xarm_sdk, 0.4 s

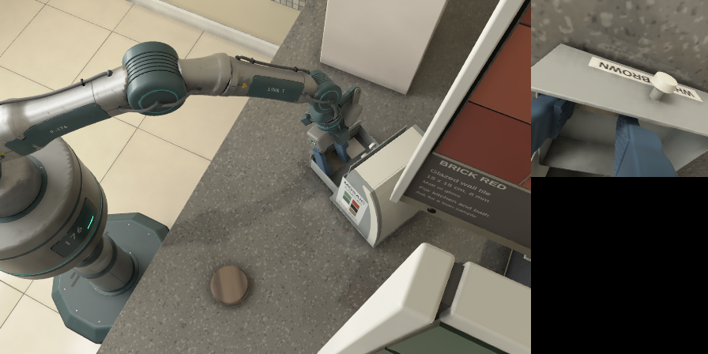R 674 470 34, 35 -6 -93, 38 92 9, 46. Camera 771 -115 1186, -20 36 -91, 90 45 -2
arm.set_servo_cartesian([674.1, 470.0, 33.8, 174.7, 20.3, 155.7])
arm.set_gripper_position(438)

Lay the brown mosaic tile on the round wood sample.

arm.set_servo_cartesian([669.2, 458.0, 101.5, 174.7, 20.3, 155.5])
arm.set_gripper_position(381)
